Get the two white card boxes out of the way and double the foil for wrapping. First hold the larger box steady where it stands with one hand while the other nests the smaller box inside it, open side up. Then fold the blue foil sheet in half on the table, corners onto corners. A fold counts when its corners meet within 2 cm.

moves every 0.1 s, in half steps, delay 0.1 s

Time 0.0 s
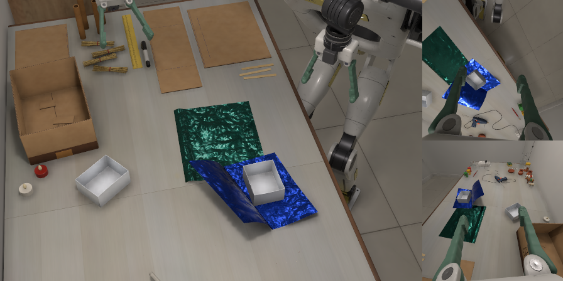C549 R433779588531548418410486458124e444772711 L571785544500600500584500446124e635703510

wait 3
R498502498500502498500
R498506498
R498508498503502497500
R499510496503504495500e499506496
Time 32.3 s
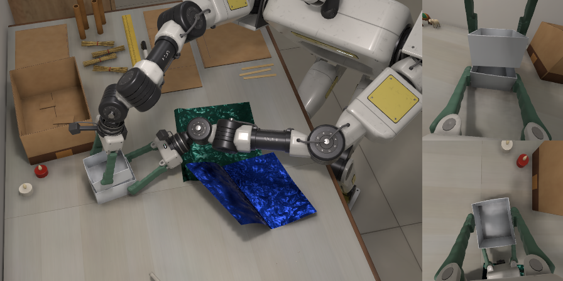C549 R415832516471596498460490591089e473758582 L428851524414535463461500592099e572827532

R497508503491502496500
R499506506485502495500
R501502504485502493500
R501502504487500493500
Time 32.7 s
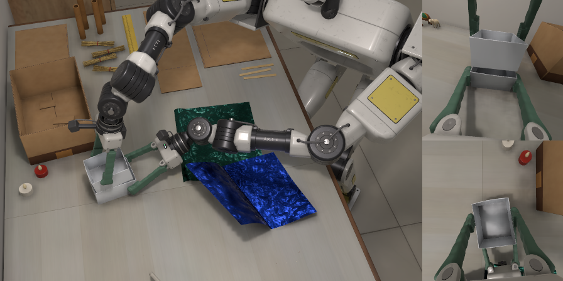C549 R415833517474596491461498592089e465755589 L428851523414535463461500592099e572827532

R500506500491500496500 L500500500
R500508500496500501500
R502508500501500504500
R502510500502500509500
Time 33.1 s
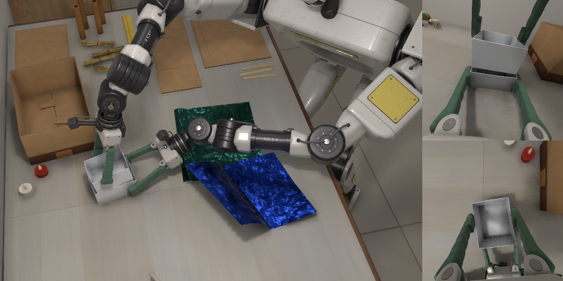C549 R415834518475596486461503592089e458754597 L428851523414535463461500592099e572827532

R502510500502500511500
R503510503497500514500
R503506503495500513500 L500500500
hold
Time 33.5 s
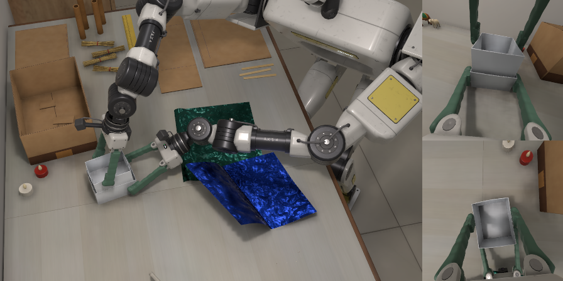C549 R415836518468594486461500592089e457753598 L428851523414534463461500592099e572827532

L500500500
R500500498
hold
R502504500500500502500
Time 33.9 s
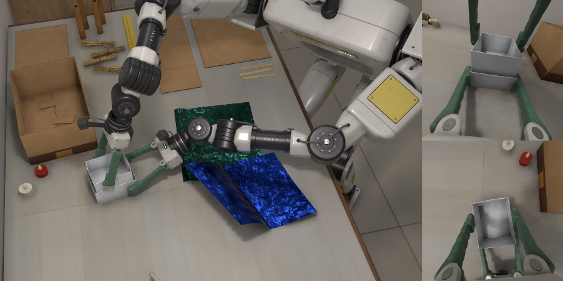C549 R416836518465593485461500592089e456753600 L428851524414535463461500592099e572827532

R502510500497500503500
R500516500497500503500
R500520500
R500518500
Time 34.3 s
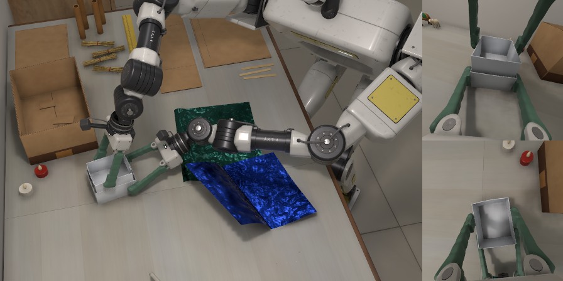C549 R416839518464592484461501592089e455753601 L428851524414535463461500592099e572827532

R502514500
R500508500500500502535
R500502500
hold
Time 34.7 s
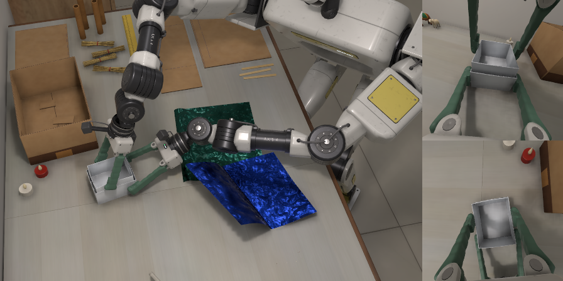C549 R416841518463591484461500592091e454755601 L428851524414535463461500592099e572827532

hold
hold
hold
hold
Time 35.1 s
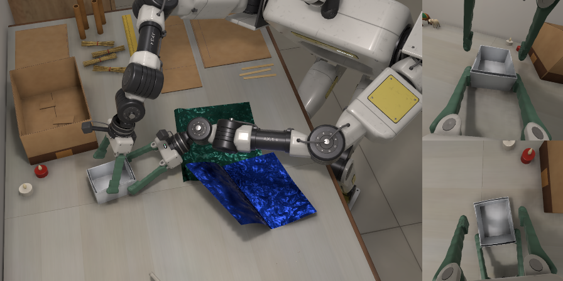C549 R416841518463591484461501592124e454755601 L428851524414535463461500592099e572827532

hold
L500500500500500500525
hold
hold
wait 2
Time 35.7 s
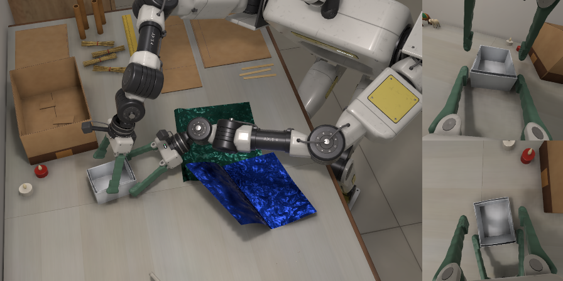C549 R416841518463591484461501592124e454755601 L428851524414535463461500592123e572827532

hold
L507492504
L523482509
L537468517
L546458523
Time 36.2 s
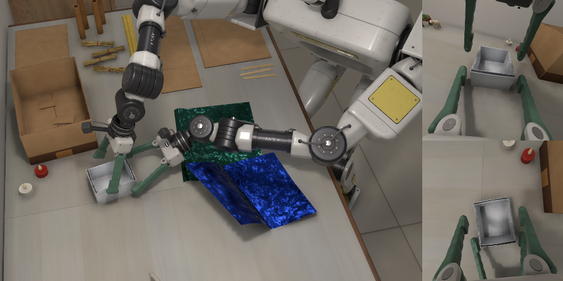C549 R416841518463591484461501592124e454755601 L429850524414534463461500592124e573827530

L549450527500500502500
L552444532
L548444531500498502500
L537456527
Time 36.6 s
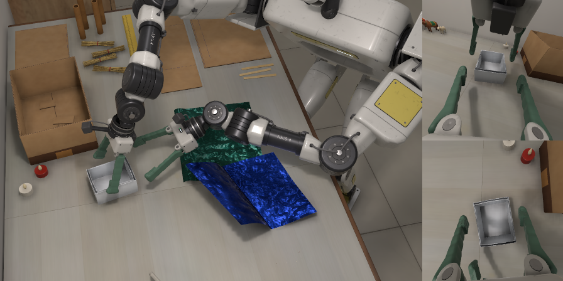C549 R416841518463591484461501592124e454755601 L440838530413533463461500592124e580829523

L523474517
L511488507500500500500
hold
hold
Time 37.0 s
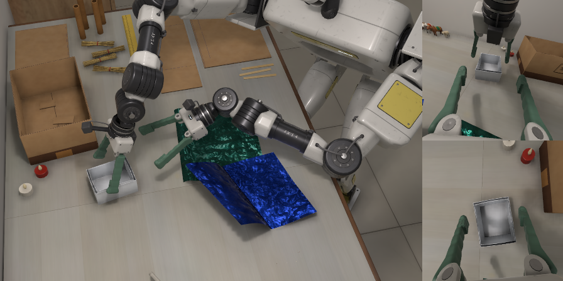C549 R416841518463591484461501592124e454755601 L446832534413533463460500592124e581829521

hold
R500496500 L500496500
R500484500e496504501 L500486500e500476498
R500470500e496498501 L500470502e503450497
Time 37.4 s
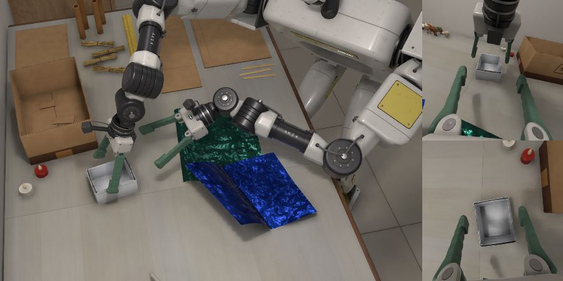C549 R416840518463591484461500592124e454754601 L446831534413533463460500592124e581829521

R500458502e502482502 L500456502498500502500e503430497
R502448500e506474501 L502450502e502428498
R502444500e508470500 L500446500e502430500
R500454500e511472498 L500452498e503438503
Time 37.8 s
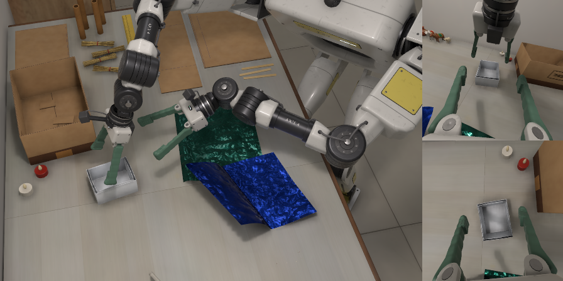C549 R416830518463591483461501592124e454751601 L446821535413532462460500592124e582816520

R500460500e511470498 L500458500e505444505
R500462500e511470498 L500462500e505444505
R500458498e511468498 L500460500e503442505
R500460500e511470498 L500460500e503444505
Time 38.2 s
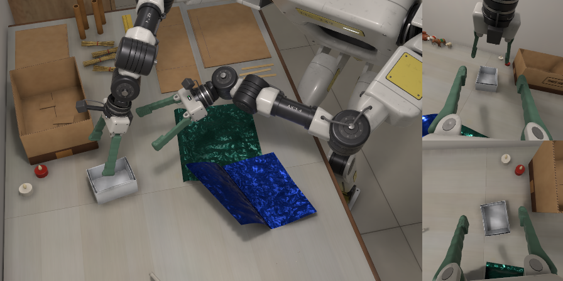C549 R416822518463591484461501592124e457745601 L446813534413532462460500592124e583803521

R500462500e511470498 L500462498e503446505
R498460500e511470498 L500460500e503446505
R500460498e511470496 L500460500e503446505
R500460498e511468496 L500460500e503446505
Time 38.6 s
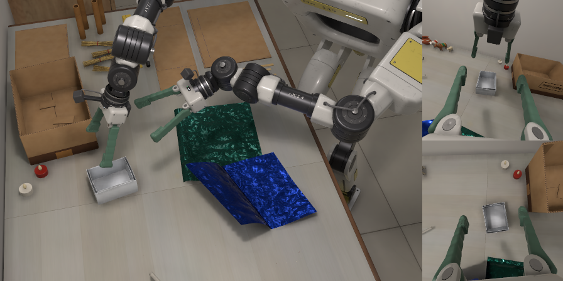C549 R416812518463591484461501592124e459738600 L446803534413532462460500592124e583790522

R500462500e511470496 L500462500e501444504
R500466500e509474496 L500466498e502446502
R500478500e507482495 L500476500502500498500e502452502
Le502470502
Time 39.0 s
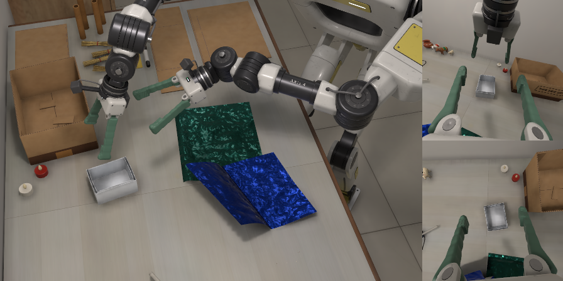C549 R416804518463591484461500592124e461732599 L446795534413532462460500592124e584778523

hold
hold
R500500500
R500498500
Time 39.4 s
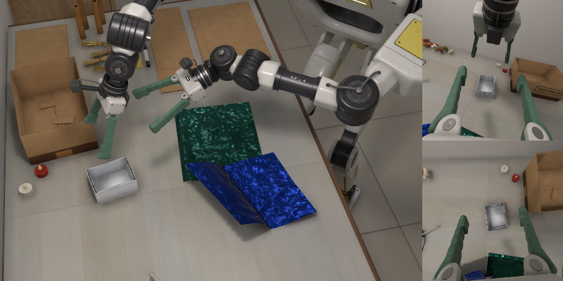C549 R416804518463591484461500592124e462731599 L446795534413533463460500592124e584775523

L500498500
L515500497498504498500
L538504496499510496500
L565508492499514494500
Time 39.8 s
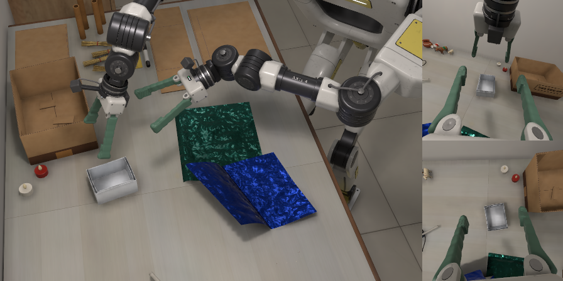C549 R416804518463591484461501592124e462731599 L447795534413533463461500592124e585775522

L582510492500518492500
L592512492500520490500
L594512490501520488500
R510502490500494500500 L596512491501522488500
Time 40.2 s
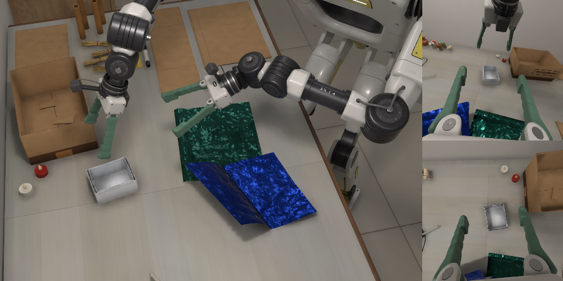C549 R416804518463591484461501592124e462731600 L466797532411539475475503597124e600779511

R528504477498486502500 L596512491501522488500
R547508465498476502500e492498510 L596514491499522487500
R557512457495468503500e489496514 L596514493499522487500
R562514452495464503500 L596512493501522488500
